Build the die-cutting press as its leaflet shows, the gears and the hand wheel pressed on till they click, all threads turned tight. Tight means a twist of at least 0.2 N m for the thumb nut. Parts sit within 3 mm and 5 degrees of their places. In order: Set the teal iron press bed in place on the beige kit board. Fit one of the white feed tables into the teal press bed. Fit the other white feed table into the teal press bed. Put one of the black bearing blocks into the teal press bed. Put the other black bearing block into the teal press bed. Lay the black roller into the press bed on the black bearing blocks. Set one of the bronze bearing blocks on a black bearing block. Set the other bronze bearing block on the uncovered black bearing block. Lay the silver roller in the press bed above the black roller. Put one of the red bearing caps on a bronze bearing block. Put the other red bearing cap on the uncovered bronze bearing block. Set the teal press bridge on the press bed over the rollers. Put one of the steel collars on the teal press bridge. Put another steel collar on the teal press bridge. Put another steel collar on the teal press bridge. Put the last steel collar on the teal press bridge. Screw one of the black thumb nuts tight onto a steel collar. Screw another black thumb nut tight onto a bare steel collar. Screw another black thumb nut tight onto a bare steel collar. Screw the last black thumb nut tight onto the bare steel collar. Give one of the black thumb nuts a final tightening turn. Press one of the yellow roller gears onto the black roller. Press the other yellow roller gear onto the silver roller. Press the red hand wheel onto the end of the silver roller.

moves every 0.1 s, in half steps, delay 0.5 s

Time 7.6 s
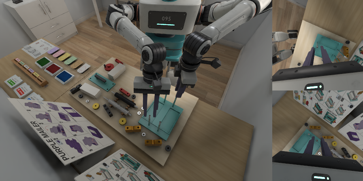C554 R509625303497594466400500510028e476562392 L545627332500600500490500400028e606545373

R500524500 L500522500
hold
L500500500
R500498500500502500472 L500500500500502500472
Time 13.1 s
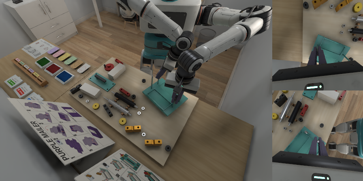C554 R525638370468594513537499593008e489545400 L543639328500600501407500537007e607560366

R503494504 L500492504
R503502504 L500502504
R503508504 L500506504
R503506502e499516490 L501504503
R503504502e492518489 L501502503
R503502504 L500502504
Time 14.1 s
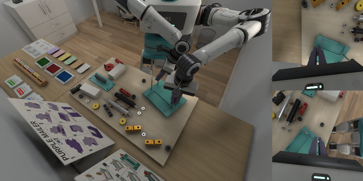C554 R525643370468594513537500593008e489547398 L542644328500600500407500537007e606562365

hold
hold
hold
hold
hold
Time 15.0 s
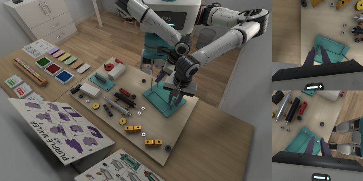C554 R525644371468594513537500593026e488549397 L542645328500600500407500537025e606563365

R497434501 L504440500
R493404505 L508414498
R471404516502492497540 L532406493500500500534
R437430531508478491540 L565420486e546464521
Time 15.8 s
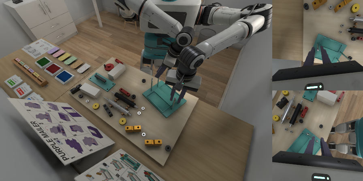C554 R525631371468594513537500593026e486543401 L543633328500600500407500537025e607558366

R405544550512446475500 L579506482
R403544551507446474500 L543522489
R402542548505446475500 L515526497
R404542549505444475500e398574604 L503514499498500499500
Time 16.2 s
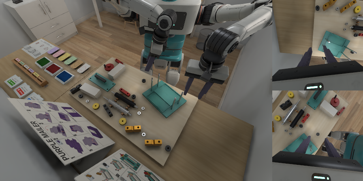C554 R508623380477597512512491599066e461539409 L562620324500600500407500537060e621553371

R406542548504446477500e417572612
R410540546501448478500e435574615
R424532538499456481500e458564600
R444524526498470487500e476548571
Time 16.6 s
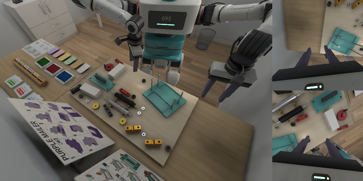C554 R487633391492599513469485594075e431550423 L578621320499600500407499537059e631555373

R466514515499482493500e491526536
hold
hold
hold
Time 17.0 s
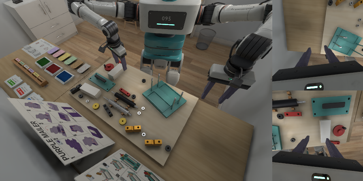C554 R466642402506599513431495573075e412567448 L579623320500600500407500537059e632556373

hold
hold
R497516501
R496534503499500502500
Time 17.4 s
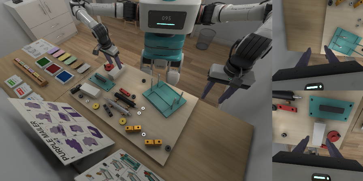C554 R458646406512598513421501561075e408574459 L579623320500600500407500537059e632556373

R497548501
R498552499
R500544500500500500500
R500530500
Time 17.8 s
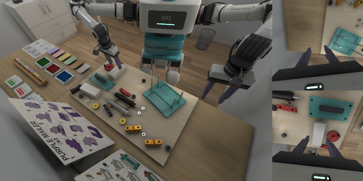C554 R458646406511598514421500561075e409574458 L579623320500600500407500537059e632556373

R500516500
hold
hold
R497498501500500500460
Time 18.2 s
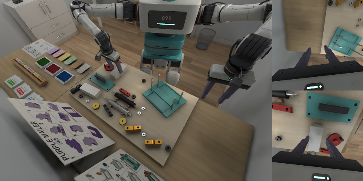C554 R458656406510599514421500561075e408576457 L579623320500600500407500537059e632556373

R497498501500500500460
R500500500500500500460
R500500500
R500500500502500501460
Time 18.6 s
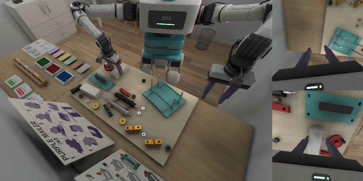C554 R458659406510599513421500561075e408577457 L579623320500600500407500537059e632556373

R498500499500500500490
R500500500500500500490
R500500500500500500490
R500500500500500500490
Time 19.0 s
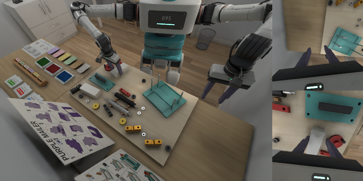C554 R458659406511599513421500561063e408577457 L579623320500600500407500537059e632556373

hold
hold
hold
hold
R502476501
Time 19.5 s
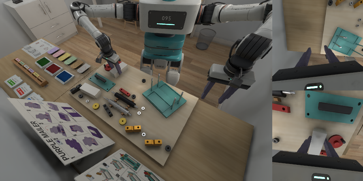C554 R458659406511598514421500561055e408577457 L579623320500600500407500537059e632556373

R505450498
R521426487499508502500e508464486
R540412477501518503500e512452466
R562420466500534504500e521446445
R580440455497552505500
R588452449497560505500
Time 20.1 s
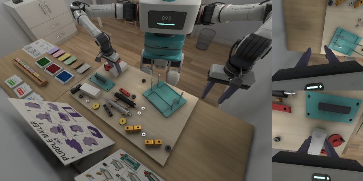C554 R458656406511599513421500561055e408577457 L579623320500600500407500537059e632556373

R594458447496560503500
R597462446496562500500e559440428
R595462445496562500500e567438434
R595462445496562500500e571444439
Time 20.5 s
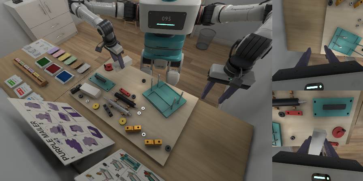C554 R468639400510599511435498576055e411568450 L579623320500600500407500537059e632556373

R595462445497562498500e574450445
R595462445497560498500e579452453
R595460445495560497500e584454460
R594460447496562495500e587458468
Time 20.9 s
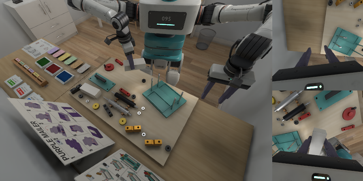C554 R489629388510599504476498597055e422554433 L579623320500600500407500537059e632556373

R593462444494562494500e591464473
R593466444495560493500e594470475
R594476447495558493500
R586512452497548494500
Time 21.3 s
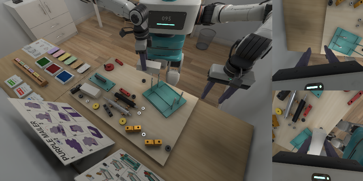C554 R510621376509600497522500598055e439542420 L579623320500600500407500537059e632556373

R575554457498534495500
R544592470497518496500
R517614486
R501618498
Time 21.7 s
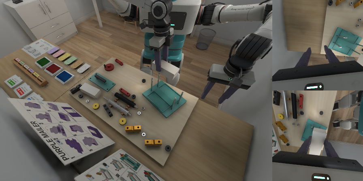C554 R531613364510599490564501577055e460534413 L579623320500600500407500537059e632556373

R496614503e518540471
R497588501e519532479
R499558502
R498526499
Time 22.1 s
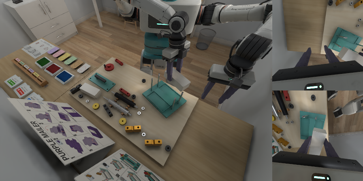C554 R544627356510599486579501561054e477537405 L579623320500600500407500537059e632556373

hold
hold
R500506500502500501490
hold
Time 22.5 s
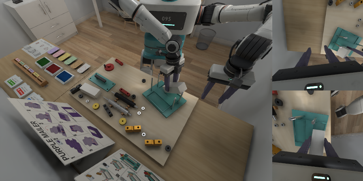C554 R544648356510598486579500561053e480545400 L579623320500600500407500537059e632556373

hold
hold
hold
hold
R500508496504500505500
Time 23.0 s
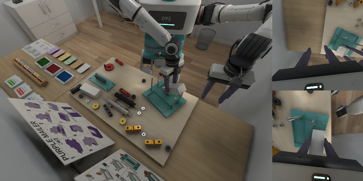C554 R544650356510599486579500561053e481546399 L579623320500600500407500537059e632556373

R504510493509500508500
R504512489513498510500
R507514488515498511500
R508522486
R508530486
R508540486
R508550486
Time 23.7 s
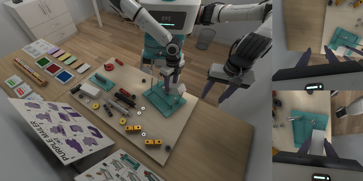C554 R544650356508599489579500561053e482548398 L579622320500600499407500537059e632556373

R501504494502500501500
R501504494
hold
hold
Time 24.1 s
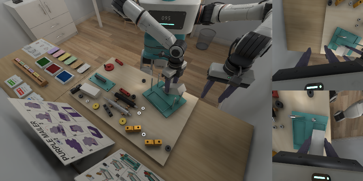C554 R544650357504600495579500561053e485551396 L578622321500600499407500537059e632556373

hold
R498502499504498505500
R492500507511496509500
R485502515519496515500
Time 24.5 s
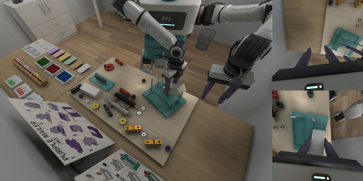C554 R544650356503600496579500561053e485551396 L579623320500600500407500537059e632556373

R483504518523498520500e528534486
R483506518523500520500e530544483
R484506516523500520500e529552484
R488506514519500515500e522544489
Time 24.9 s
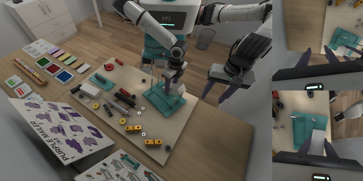C554 R544650357502600497579500561053e486551396 L579623320500600500407500537059e632556373

R491504509512500511507e515530494
R495502504
R497500501
hold
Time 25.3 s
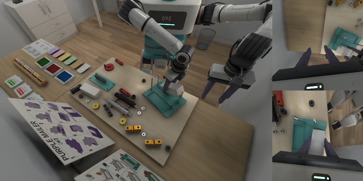C554 R541651360489598514578500562053e491559393 L579623320500600500407500537059e632556373

hold
hold
R497500501
R496502503498500499500
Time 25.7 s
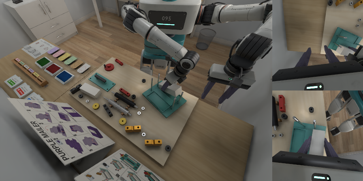C554 R539652363481595524578500562053e495566391 L579623320500600500407500537059e632556373

R497504501497500498500
R501508498495500497500
R502510497495498497500
R504514493495498497500
R504516493493500496500
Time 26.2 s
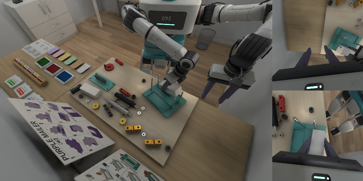C554 R539652363481595524578500562053e495566391 L579623320500600500407500537059e632556373

R504516493493500496500
hold
hold
R501510498
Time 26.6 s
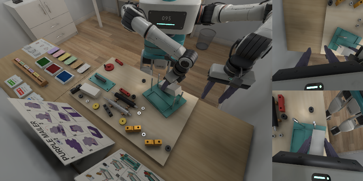C554 R539652363483596522578500562054e493565391 L579623320500600500407500537059e632556373

hold
hold
R498504499
R497498501
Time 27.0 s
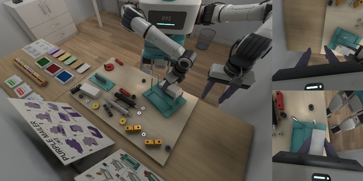C554 R539653362485597520579500562054e493565391 L579623320500600500407500537059e632556373

R496498503
R496500503
R498504499
R502510497
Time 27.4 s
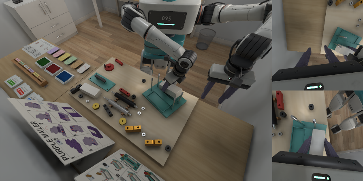C554 R540654362485597519578500562054e493565391 L579623320500600500407500537059e632556373

R503514495
R504518493
R503518495
R502514497
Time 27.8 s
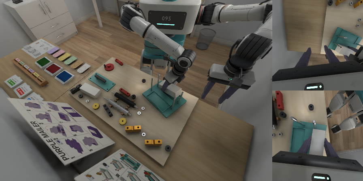C554 R539654362485597519578500562053e491564391 L579623320500600500407500537059e632556373

R501514498
R501514498
hold
hold
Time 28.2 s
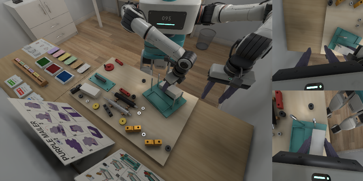C554 R540655361485597519579500562054e493566391 L579623320500600500407500537059e632556373

hold
R498504499 L518502492
R498502499498500499514 L540506481
L560508471
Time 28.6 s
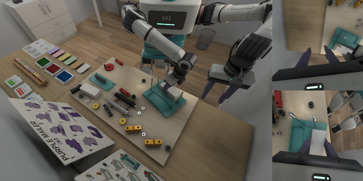C554 R540656361485597519578500562054e494567391 L579623320500600500407500537059e632556373

L569510467
L561508472
R500498500 L542506482
R502476501 L519502490
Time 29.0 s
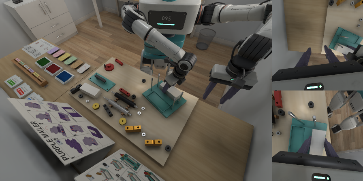C554 R540656361485597519578500562053e494567391 L582623319500600500407500537059e633556373

R500448500 L506500497
R500414500
R496392500
R472388500500498500500
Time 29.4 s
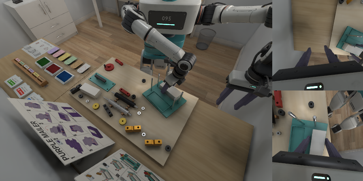C554 R540657361485597519578500562068e493567391 L595625313499600500407500537059e637559374

R443400503499498497508
R411440503497494496500e416452524
R386482503497490496500e396470526
R374510503498490495500e386488528
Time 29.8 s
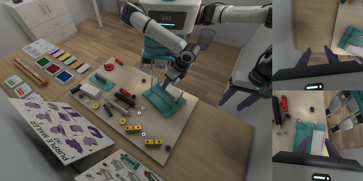C554 R540642361485597518578500562068e492561392 L596625312500600500407500537059e638560375

R374522503498490495500
R374524503497488494500
R374526503496488495500
R375526501496490495500
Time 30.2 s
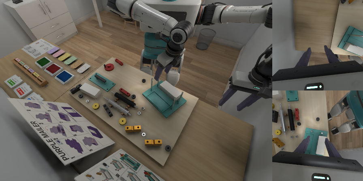C554 R525625361487598516576500565068e480549397 L596625312500600500407500537059e638560375

R377526502496490495500e416518552
R376526504496488495500
R376524504496488495500
R375526501496488495500
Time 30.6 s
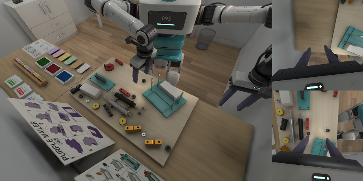C554 R497629362491599512570498571076e454548405 L596625312500600500407500537059e638560375

R375526501497488498500
R374526503497490498500e454528554
R377524502495490497500e462524552
R380522502495488497500
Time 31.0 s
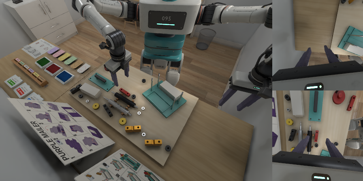C554 R469635363494600508564498577076e434553417 L596625312500600500407500537059e638560375

R389522502495490497500
R414518502497492498500e478538527
R444512501498494499500e487528515
R472504500
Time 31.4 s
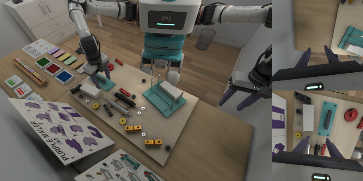C554 R441641364497600504557498582076e421561430 L596625312500600500407500537059e638560375

hold
hold
hold
hold
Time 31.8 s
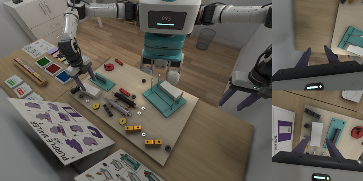C554 R420645364500600501551499586076e415568438 L596625312500600500407500537059e638560375

R502518497498500499500
R506536494
R503550495
R501556498
R500548500
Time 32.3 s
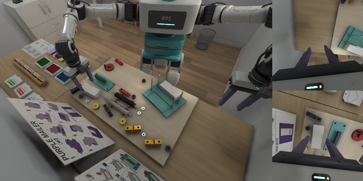C554 R418646365500600500550500587076e414569439 L596625312500600500407500537059e638560375

R500530500
R500514500
hold
R500500500
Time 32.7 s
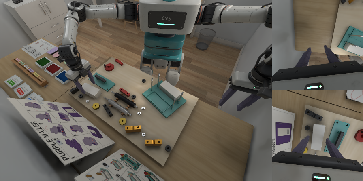C554 R419652364500600500550500587076e414572438 L596625312500600500407500537059e638560375

R500498500500500500460
R500498500500500500460
R500500500500500500460
hold
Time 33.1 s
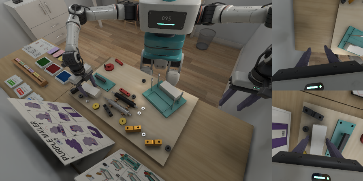C554 R418660364500600500550500587076e414574437 L596625312500600500407500537059e638560375

R500500500500500500460
R500500500500500500460
R500500500500500500490
R500500500500500500490
R500500500500500500490
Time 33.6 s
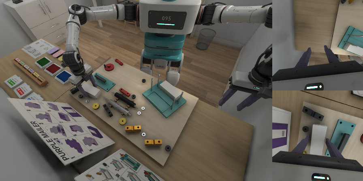C554 R419660364500600500550500587074e414574437 L596625312500600500407500537059e638560375

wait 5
R504474497
R514448496
R549434491500504500500e509468496
R585432483500508500500e519460479
R608438478500512500500e526460466
R618448477500514500500
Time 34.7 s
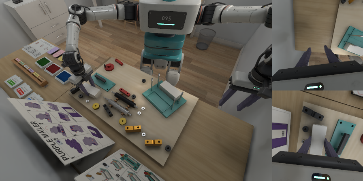C554 R419660364500600500550500586053e414574437 L596625312500600500407500537059e638560375

R619452475500514500500
R622450474501512498500
R621450476501512498500
R619452475498514499500e559464448
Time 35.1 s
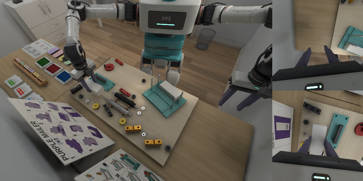C554 R429647361500600499553501585053e416568435 L596625312500600500407500537059e638560375

R619452475498514499500e568460449
R621450476498514499500e576462451
R621450476500514500500
R619450475501512498500
